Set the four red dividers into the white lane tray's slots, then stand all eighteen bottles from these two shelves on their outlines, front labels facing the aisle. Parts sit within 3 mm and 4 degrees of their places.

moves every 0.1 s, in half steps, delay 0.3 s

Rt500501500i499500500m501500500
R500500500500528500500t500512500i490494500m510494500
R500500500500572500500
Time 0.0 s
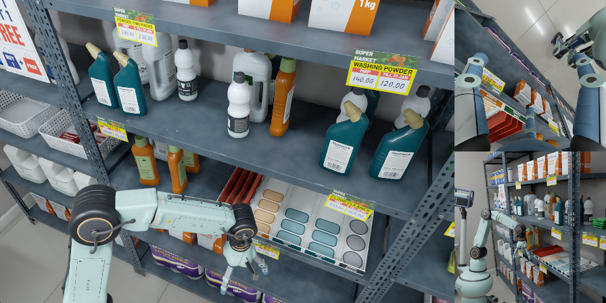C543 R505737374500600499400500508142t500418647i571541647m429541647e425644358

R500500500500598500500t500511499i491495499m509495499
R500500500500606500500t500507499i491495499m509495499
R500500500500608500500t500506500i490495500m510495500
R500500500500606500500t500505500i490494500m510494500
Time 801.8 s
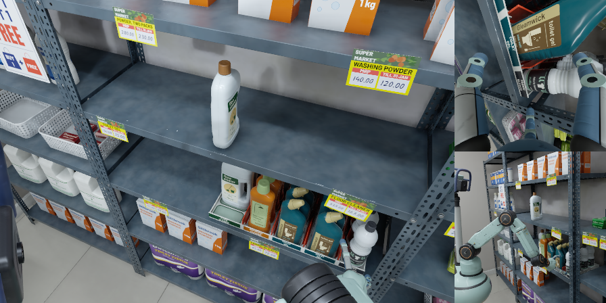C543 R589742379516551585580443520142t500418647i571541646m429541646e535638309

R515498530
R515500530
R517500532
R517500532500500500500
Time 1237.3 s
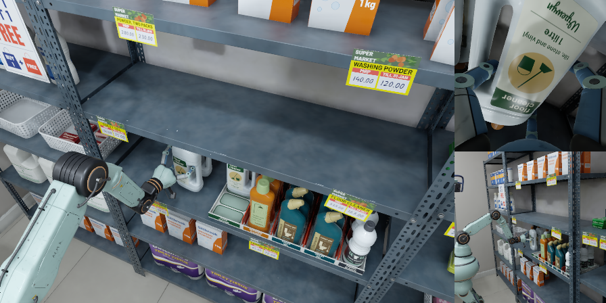C543 R450730487551504586414493551121t500438645i559541647m441540646e403651395

Rm501500500
R500500500
hold
R502500498
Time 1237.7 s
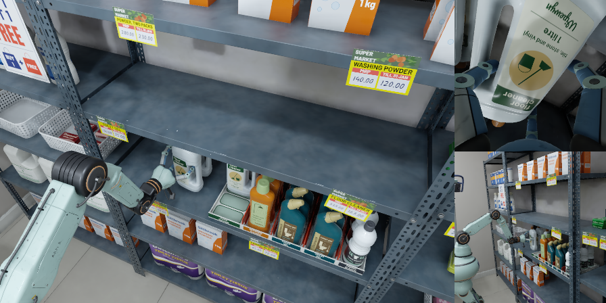C543 R449729486551504586414493551122t500437645i559541647m441541646e402651395

R500500496
R497500494t500500501
R495500491t500500501
R495500489t500499500
R497500494t500500499i501500500m500499500
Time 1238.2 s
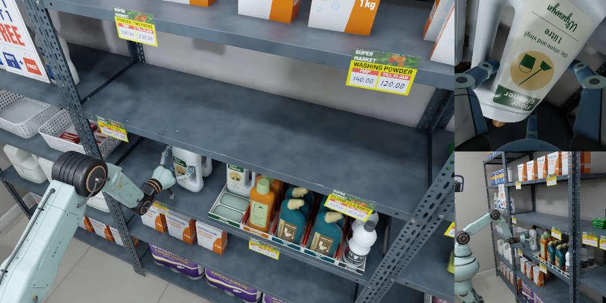C543 R449729485551504586414493551121t500438646i559541647m441541646e403651395

Ri502498500m498498500
Ri503497500m497497501
Rm497497500
Ri502498500m497496501
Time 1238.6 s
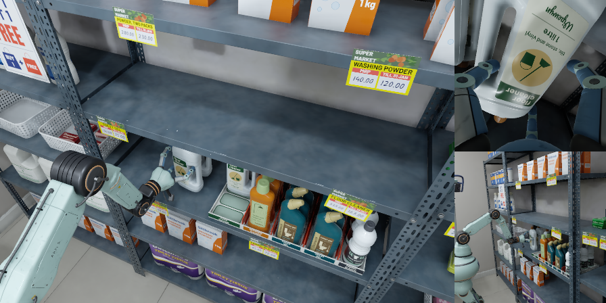C543 R448729484551504586414493551122t500437646i559541647m441540646e402650394

Rm497495500
R500500498m496494500
R497500494m497493500
R495500487
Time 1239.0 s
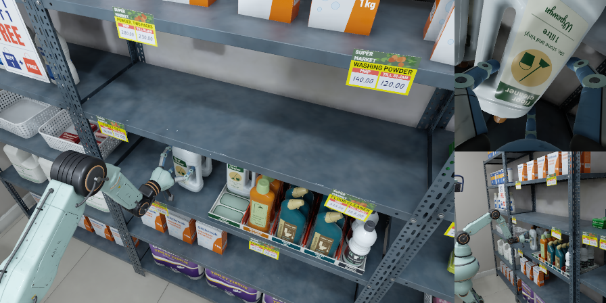C543 R448730484551504586414493551123t500437645i562537647m438538647e402650394

R494498485m499495500
R494498485m501496500
Rm504498500
Rm505500500
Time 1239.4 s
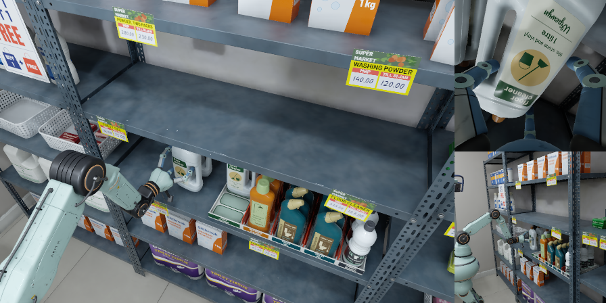C543 R447730482551504586414494551124t500437645i562537647m435536646e402649394

Rm506501500
Rm505500501
Rm503497502
Ri505502500m499500502
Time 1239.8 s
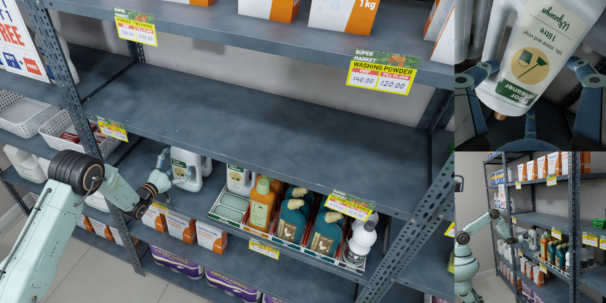C543 R446729481551504586414494551123t500437645i562537647m439538646e402648394

Rm501498503
Ri505502500m501497503
Ri503501499m499497502
Ri502501500m495498501
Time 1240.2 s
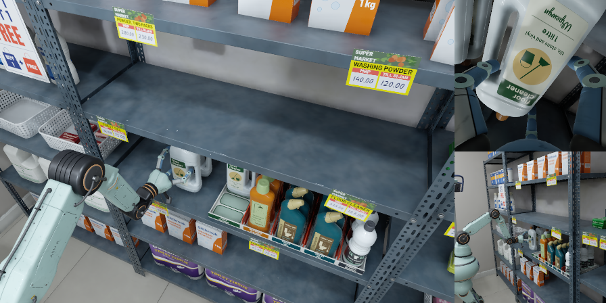C543 R446729481551504586414493551125t500437645i565538647m439541647e402648394

Rm490500498
Rm486501495
Rm486501494
Rm490500494
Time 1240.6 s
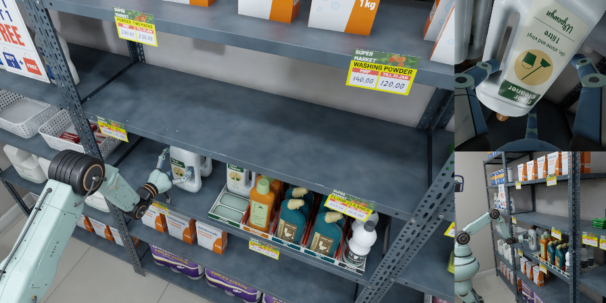C543 R446730481551504586414494551130t500437645i569540646m437543648e402648394

Rm497500496
Rm506500501
Rm509500504
Rm512499506
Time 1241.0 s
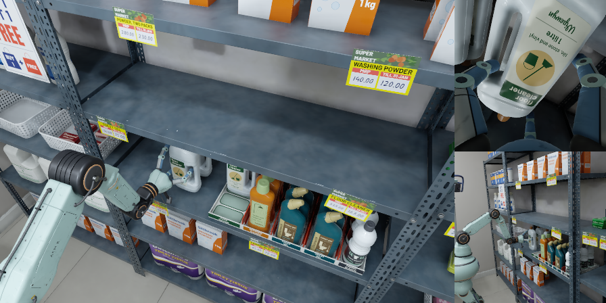C543 R447729481551504586414493551139t500437645i570540647m423544642e402648394

Rm513498506
R498500498m514497506
R497500494m513495505
R493500491m507494503
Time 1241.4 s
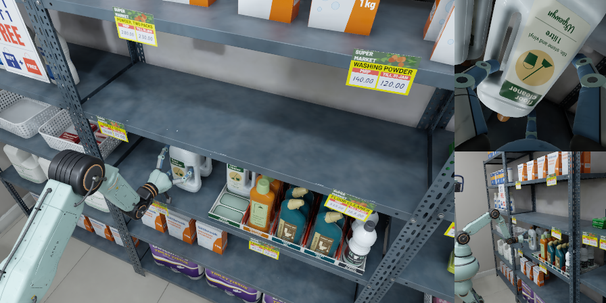C543 R447729481551504586414493551134t500437645i570540647m432545645e402648394

R491500487m498494500
R495500489m488496496
R499500494m486495495
Rm486495494
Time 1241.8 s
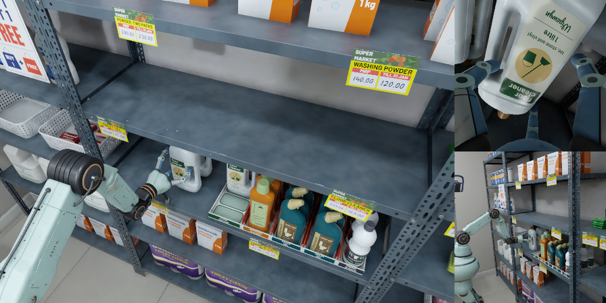C543 R445729479551504586414493551126t500437645i570540647m443542650e401648394

Rm486500493
Rm490504494
Rm496509498
Rm505505503
